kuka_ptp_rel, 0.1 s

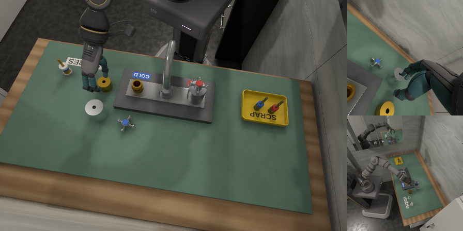R joints 125 -48 109 98 82 44 -57, 587 58 125, 3 1 -100, 99 16 3, 37, tips 13 15 104, 20 64 105, 5 64 105. Torso joints 483. Base. Camera 752 372 616, -35 -16 -92, -53 85 5

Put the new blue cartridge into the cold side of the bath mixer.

PTP_REL {A1 3.50, A2 -0.47, A3 0.18, A4 -0.10, A5 0.77, A6 0.37, A7 -0.76}
